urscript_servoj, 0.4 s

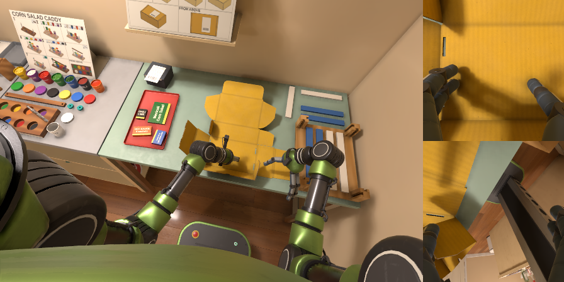R joints 11 -4 104 36 -94 149, 388 -196 81, -42 24 -87, -78 -58 22, 126, tips 0 -86 138, 12 83 141, -12 83 140. L joints -20 -8 97 35 -60 85, 478 38 22, 44 1 -90, -8 -100 -5, 99, tips 0 59 146, 12 -58 147, -12 -58 147. Torso joints 755. Base. Camera 92 13 891, 45 10 -89, 21 -98 0
servoj([0.1979, -0.0717, 1.8149, 0.6241, -1.6444, 2.5982]) # right
rq_move(0) # right
set_thumb([0.000, -0.086, 0.138]) # right
set_index([0.012, 0.083, 0.141]) # right
set_middle([-0.012, 0.083, 0.140]) # right
servoj([-0.3549, -0.1398, 1.6900, 0.6133, -1.0457, 1.4905]) # left
rq_move(54) # left
set_thumb([0.000, 0.059, 0.146]) # left
set_index([0.012, -0.058, 0.147]) # left
set_middle([-0.012, -0.058, 0.147]) # left
set_torso([0.755])
set_base([0.000, 0.000, 0.0000])

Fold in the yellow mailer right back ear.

servoj([0.2927, 0.1570, 1.5015, 0.7088, -1.6890, 2.6572]) # right
set_thumb([0.000, -0.097, 0.131]) # right
set_index([0.012, 0.097, 0.132]) # right
set_middle([-0.012, 0.097, 0.132]) # right
servoj([-0.3541, -0.1363, 1.6665, 0.6113, -1.0338, 1.4799]) # left
rq_move(88) # left
set_thumb([0.000, 0.052, 0.146]) # left
set_index([0.012, -0.053, 0.147]) # left
set_middle([-0.012, -0.054, 0.147]) # left
set_base([0.000, 0.000, -0.0003])
